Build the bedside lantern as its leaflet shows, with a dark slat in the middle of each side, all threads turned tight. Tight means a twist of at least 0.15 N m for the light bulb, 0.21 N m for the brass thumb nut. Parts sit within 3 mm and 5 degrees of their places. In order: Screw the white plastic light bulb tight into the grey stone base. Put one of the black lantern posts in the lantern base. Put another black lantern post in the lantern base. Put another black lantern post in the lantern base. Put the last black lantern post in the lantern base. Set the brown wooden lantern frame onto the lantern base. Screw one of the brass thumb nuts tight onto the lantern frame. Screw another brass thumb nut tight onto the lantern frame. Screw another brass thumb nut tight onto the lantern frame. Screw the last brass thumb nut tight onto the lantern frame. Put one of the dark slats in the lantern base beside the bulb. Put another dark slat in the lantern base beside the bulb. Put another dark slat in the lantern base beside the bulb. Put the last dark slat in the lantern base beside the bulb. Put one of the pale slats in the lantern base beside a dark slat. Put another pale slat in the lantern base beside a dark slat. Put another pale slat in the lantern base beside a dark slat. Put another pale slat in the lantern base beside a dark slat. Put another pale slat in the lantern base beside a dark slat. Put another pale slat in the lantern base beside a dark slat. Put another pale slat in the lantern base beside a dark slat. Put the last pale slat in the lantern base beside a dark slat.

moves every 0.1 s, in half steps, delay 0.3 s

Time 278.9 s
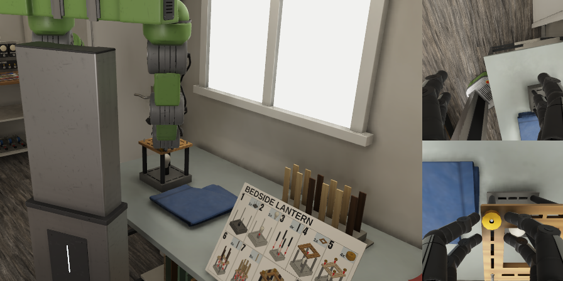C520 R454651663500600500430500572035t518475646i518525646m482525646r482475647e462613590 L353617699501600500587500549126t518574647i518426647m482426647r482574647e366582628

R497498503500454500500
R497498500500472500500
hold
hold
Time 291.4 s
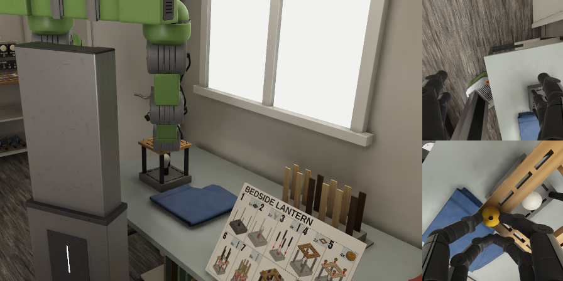C520 R455651660500600499507501600020t519480646i518516645m482505646r482496646e463616588 L353617699501600500587500549126t518574647i518426647m482426647r482574647e366582628

Rt500500499i500502499m500501499r500499499
Rt500499499i500504500m500503499r500497499
Rt500494500i500508501m500513500r500487500
Rt500493500m500516501r500483501
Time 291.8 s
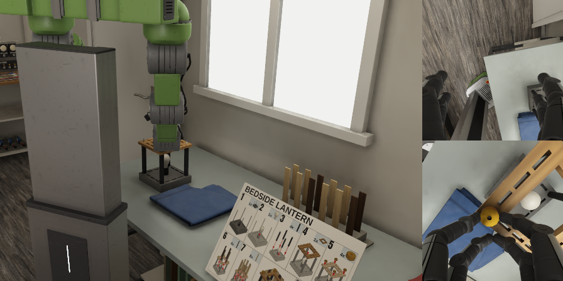C520 R455651660500600499507501600026t519476647i518517645m482508646r482493646e463616588 L353617699501600500587500549126t518574647i518426647m482426647r482574647e366582628

Ri500504501
Rt500500501
Rt500503500m500503500r500496500
R502500496t500505500
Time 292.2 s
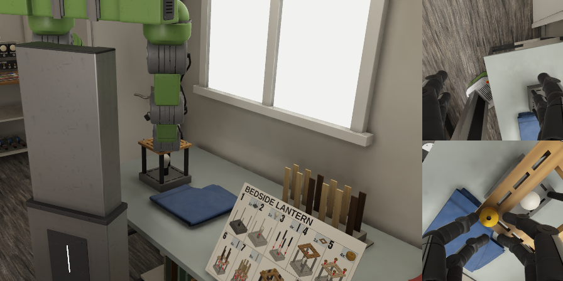C520 R455651660500600500507500600037t519471646i518523646m482517646r482484646e463616588 L353617699501600500587500549126t518574647i518426647m482426647r482574647e366582628

Rt500504500m500501500
Rt500503500
hold
hold
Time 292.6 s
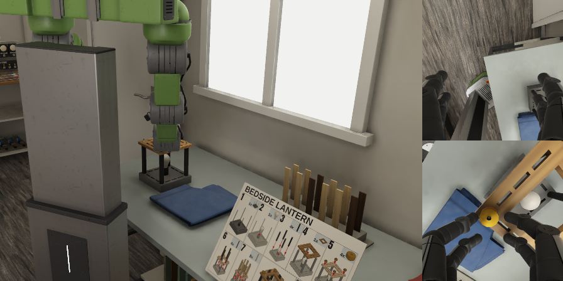C520 R455651660500600499507501600036t519473647i518525646m482524647r482475647e463616588 L353617699501600500587500549126t518574647i518426647m482426647r482574647e366582628

R499498498501464502500
R497498500501428502500
R495498504502414499500
R495498510502414499500
R494500508500414500500
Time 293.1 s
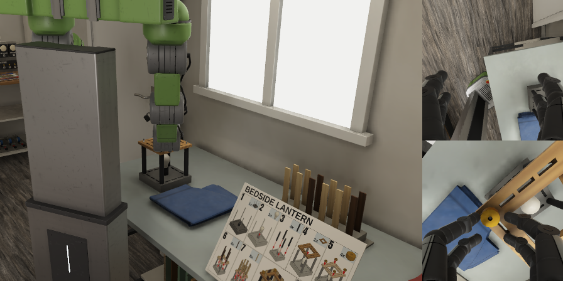C520 R455651660500600500489500599034t519475647i518525646m482525647r482475647e463616588 L353617699501600500587500549126t518574647i518426647m482426647r482574647e366582628

R494498508500414500500
R491498505500414500500
R490498503500414500500
R489498502500414500500
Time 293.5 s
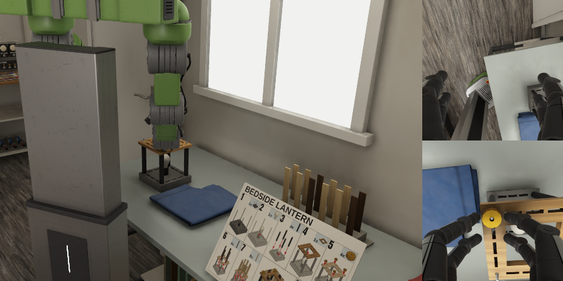C520 R453651663500600500425500566034t519475647i518525646m482525647r482475647e462613590 L353617699501600500587500549126t518574647i518426647m482426647r482574647e366582628

R490498501501420502500
R493498498501450502500
hold
hold
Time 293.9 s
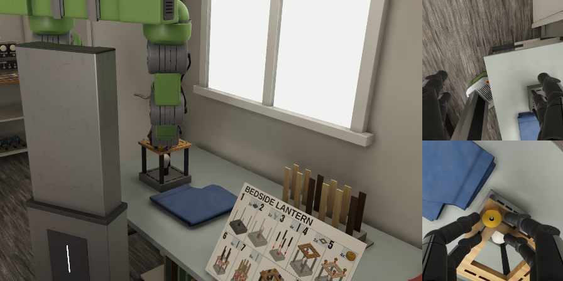C520 R451651664500600500400500509034t519475647i518525646m482525647r482475647e461611591 L353617699501600500587500549126t518574647i518426647m482426647r482574647e366582628

hold
Rt500505500i500496500m500495500r500505500
R502498499500500500500
Rt500505500i500496500m500495500r500505500
Rt500505500i500496500m500495500r500505500
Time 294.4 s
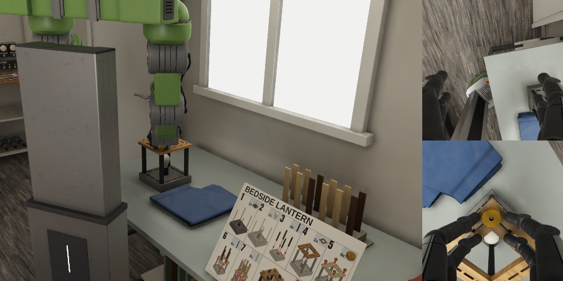C520 R450651664500600500400500502034t519475647i518525646m482525647r482475647e461611590 L353617699501600500587500549126t518574647i518426647m482426647r482574647e366582628

R502500496t500501500i500496500m500495500r500505500
Rt500499500i500496500m500495500r500505500
Ri500501500m500495500r500505500
Ri500501500m500495500r500505500
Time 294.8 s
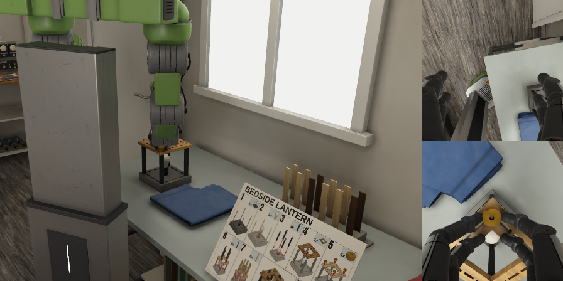C520 R450651664500600500400500501024t519480647i518520647m482518647r482482647e461611591 L353617699501600500587500549126t518574647i518426647m482426647r482574647e366582628

Rm500495500r500505500
Rm500495500r500506500
Rm500495500r500506500
Rm500495500r500506500
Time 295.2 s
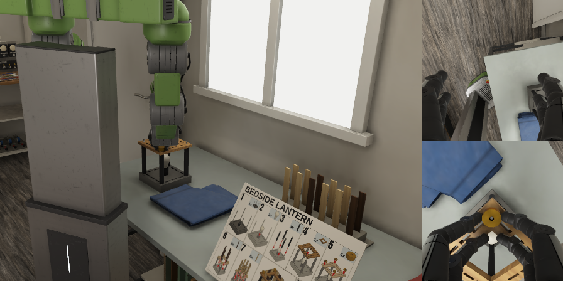C520 R450651664500600500400500501026t519478647i518520647m482513647r482487647e461611591 L353617699501600500587500549126t518574647i518426647m482426647r482574647e366582628

Rt500502500i500499500m500497500r500503500
Rt500512496i500484495m500486493r500515493
Rt500503500i500498500m500497500r500503500
Rt500505498i500494498m500493497r500507497
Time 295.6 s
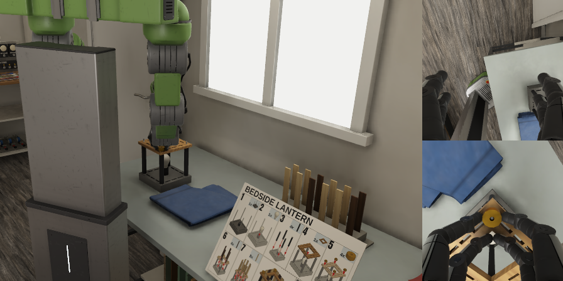C520 R450652664500600500400500501023t519480647i518519646m482506647r482494647e461611590 L353617699501600500587500549126t518574647i518426647m482426647r482574647e366582628

Rt500515494i500480491m500479489r500521488
Rt500526488i500466482m500466477r500534476
Rt500528485i500462478m500463473r500537472
Rt500528486r500537473
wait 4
R499494498
hold
hold
R503494497500526500500
R507494496500552500500
R507494496500564500500
R507494496500560500500
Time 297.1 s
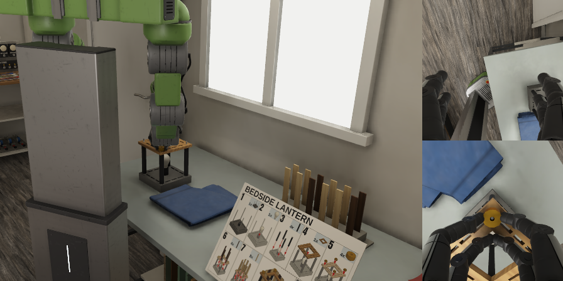C520 R450652664500600500400500504020t518482646i518517646m482505646r482496646e461611590 L353617699501600500587500549126t518574647i518426647m482426647r482574647e366581628

R505496496500540500500
hold
R498496491
Ri499465480
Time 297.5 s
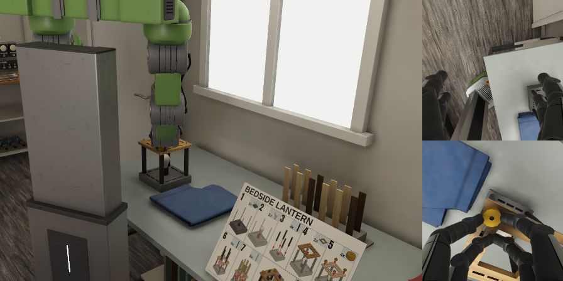C520 R452651664500600500410500543019t517482646i518517646m482505646r482496646e462613590 L353617699501600499587500549126t518574647i518426647m482426647r482574647e366582628

Rt501521490i499472486m500471482r500529482
R498496494t501508497i500490496m500489495r500511495
R499496496t500499500i500501500m500501500r500499500
R500496497t500499500m500501500
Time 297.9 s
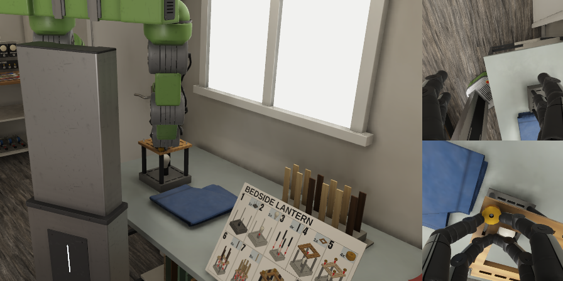C520 R453651664501600501411500546019t517482646i518516645m482505646r482496646e462613590 L353617699501600500587500549126t518574647i518426647m482426647r482574647e366581628

R500496497t500501500
R500488497t500501499r500500499
R500476497t500499499i500502499m500501499r500499499
R500464497t501494499i500508500m500510500r500490500
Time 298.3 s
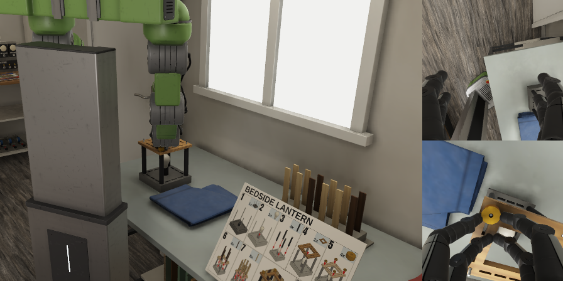C520 R452651664500600500411500546024t517479647i518518646m482507647r482493647e462612591 L353617699501600500587500549126t518574647i518426647m482426647r482574647e366581628

R500460497t501497500i500504501m500511500r500489500
R503468497t501500500m500511500r500489500
R503482497t501503500i500498500m500506500r500494500
Rt501504500i500497500
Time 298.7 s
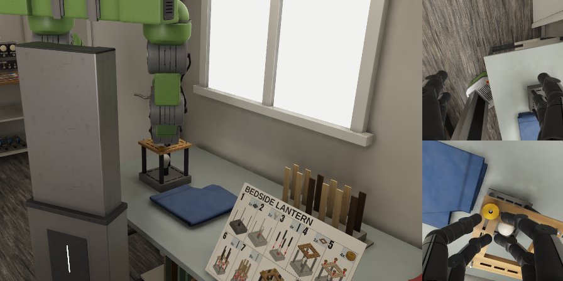C520 R452645664500600500411500546031t517476646i518522646m482512646r482489646e462610592 L353617699501600500587500549126t518574647i518426647m482426647r482574647e366581628

hold
hold
R500498497
B501501500
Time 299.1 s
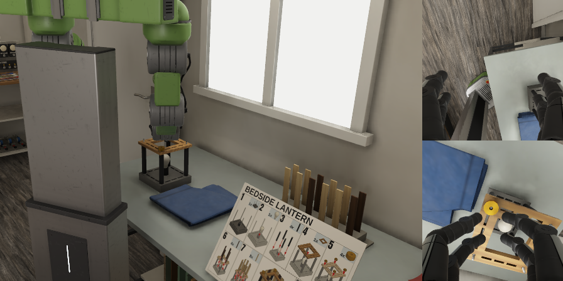C520 R452642664500600500411500547027t518479646i518521646m482519646r482481646e462607593 L353617699501600500587500549126t518574647i518426647m482426647r482574647e366582628

B506506501
B515516504
B526527506
B534536508
B539540509
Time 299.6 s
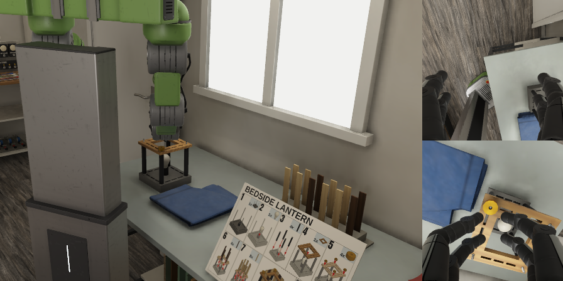C520 R451642665500600500411500546025t519480646i518520646m482520646r482481646e460607597 L352617700500600500587500549126t518574647i518426647m482426647r482574647e364582632

B539541509
B534536508
B527528506
B517517504
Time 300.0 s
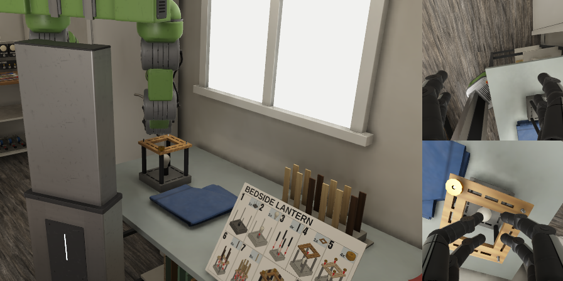C520 R440642683500600500410500544024t519480646i518520646m482520646r482481646e451607613 L341617716500600500586500551126t518574647i518426647m482426647r482574647e355582646

hold
hold
hold
hold
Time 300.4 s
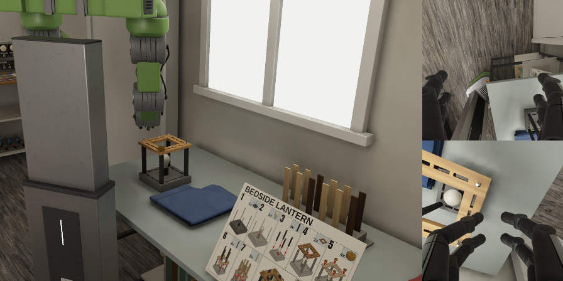C520 R429642702501600500410501543024t519480646i518520646m482520646r482481646e442607628 L328618732501600499585500553126t518574647i518426647m482426647r482574647e345581659

hold
hold
hold
hold
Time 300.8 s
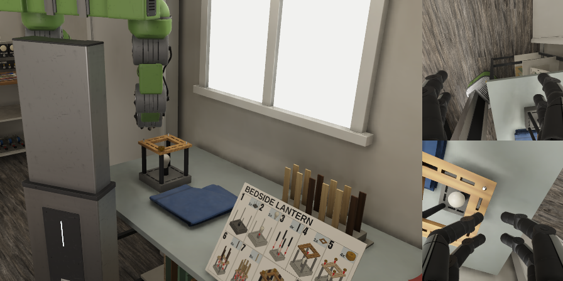C520 R431642698500600501410500543024t519480646i518520646m482520646r482481646e442607628 L330616729500600500585500552126t518574647i518426647m482426647r482574647e345581660

hold
hold
R529498494500496500500
R554498496500492500500
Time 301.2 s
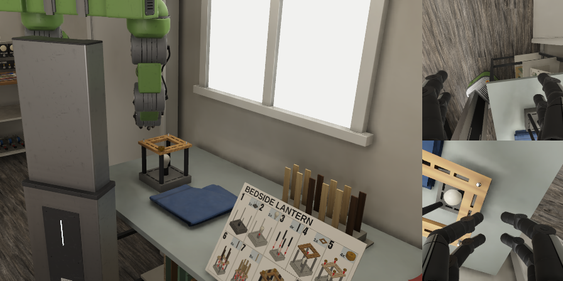C520 R429642701500600500410500543024t519480646i518520646m482520646r482481646e442607629 L329618731501600499585500553126t518574647i518426647m482426647r482574647e345581660

R585500495500488500500
R612500489500486500500
R625498483500484500500
R631498477500482500500
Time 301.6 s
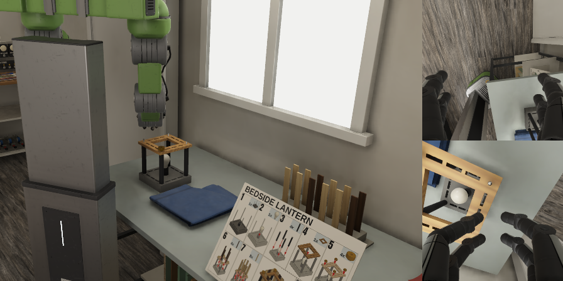C520 R435642699500600500408500540024t519480646i518520646m482520646r482481646e444607628 L329617730501600500585500553126t518574647i518426647m482426647r482574647e345582660

R630498470502482499500
R626500466500482497500
R625500461500482497500
R624500454499482498500
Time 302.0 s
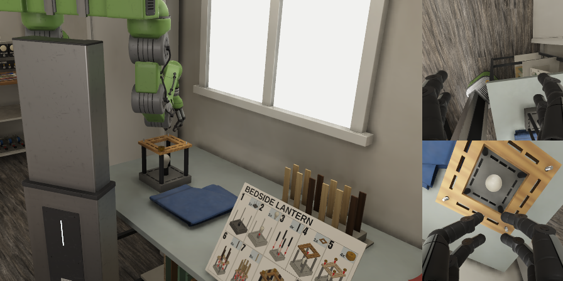C520 R465642696499600500404499527024t519480646i518520646m482520646r482481646e455606623 L329617731501600500585500553126t518574647i518426647m482426647r482574647e345581660

R620498447499482498500
R617498439500482497500
R612498431500482497500
R607498422499482498500
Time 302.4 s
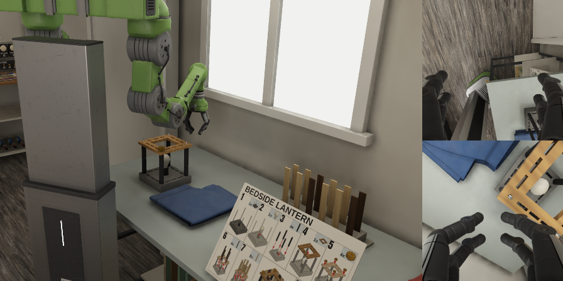C520 R489642688499600500401499515024t519480646i518520646m482520646r482481646e461605621 L329617731501600500585500553126t518574647i518426647m482426647r482574647e345582660

R600498414499482498500
R596500410499482498500
R588500403499482498500
R583498397500482497500
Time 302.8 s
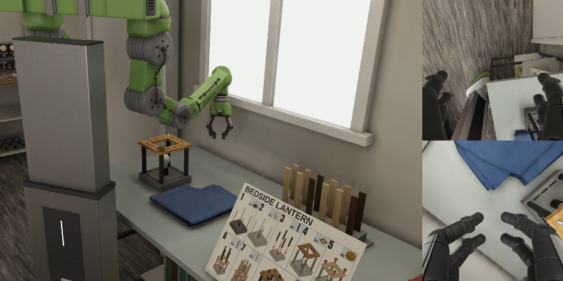C520 R513642674499600500400499501024t519480646i518520646m482520646r482481646e468603616 L329617731501600500585500553126t518574647i518426647m482426647r482574647e345581660

R574498392500482497500
R567500387499482498500
R559500381499482498500
R551498378499482498500
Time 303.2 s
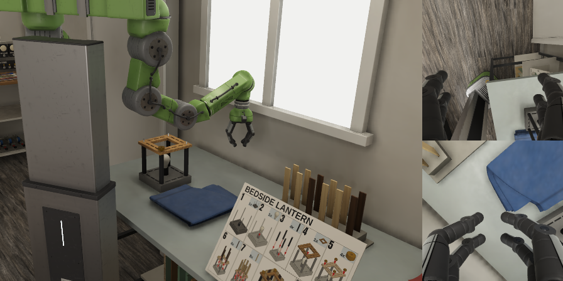C520 R533642653500600501401500488024t519480646i518520646m482520646r482481646e473601609 L330617731501600500585500553126t518574647i518426647m482426647r482574647e345582660

R541498375499482498500
R534498374497482500500
R528500373497482500500
R526500370499484498500
